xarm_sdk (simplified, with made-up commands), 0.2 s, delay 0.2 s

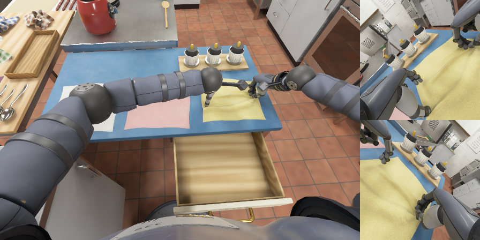R 559 -359 875, 1 0 -100, 99 17 1, 0, tips 16 46 120, 23 58 123, 6 55 122, -10 41 62, -21 40 56. L 563 -158 886, 1 0 -100, -98 21 -1, 63, tips 15 -6 124, 24 -84 125, 7 -85 125, -10 -40 66, -21 -39 59. Base. Head -5 58. Camera 119 -6 1430, 53 -5 -85, -9 -100 0
right.set_servo_cartesian([559.1, -359.2, 874.5, 179.5, -0.1, 99.8])
right.set_gripper_position(0)
right.move_thumb(16.5, 45.5, 119.7)
right.move_index(22.6, 57.6, 123.3)
right.move_middle(6.3, 55.3, 121.8)
right.move_ring(-9.6, 40.8, 62.0)
right.move_little(-21.5, 39.9, 56.2)
left.set_servo_cartesian([562.9, -158.1, 886.2, -179.4, 0.0, -102.4])
left.set_gripper_position(557)
left.move_thumb(14.9, -6.5, 124.3)
left.move_index(23.8, -84.0, 125.3)
left.move_middle(6.6, -84.7, 125.1)
left.move_ring(-9.7, -40.0, 66.0)
left.move_little(-21.1, -39.3, 59.3)
base.move(0.0, 0.0, 0.0)
head.move(-5.0, 57.9)

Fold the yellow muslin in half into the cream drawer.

right.set_servo_cartesian([559.2, -359.2, 874.6, 179.5, -0.1, 99.8])
right.move_thumb(17.7, 60.0, 113.9)
right.move_index(21.1, 46.8, 119.8)
right.move_middle(5.1, 47.6, 119.0)
right.move_ring(-9.6, 40.9, 58.1)
right.move_little(-21.1, 40.5, 53.5)
left.set_servo_cartesian([563.1, -158.5, 895.8, -179.4, 0.0, -102.4])
left.set_gripper_position(532)
left.move_thumb(14.9, -8.7, 124.3)
left.move_index(23.7, -83.9, 125.2)
left.move_middle(6.7, -84.9, 125.1)
left.move_ring(-10.4, -40.7, 65.8)
left.move_little(-20.7, -39.3, 58.8)
base.move(-0.1, 0.0, 0.0)
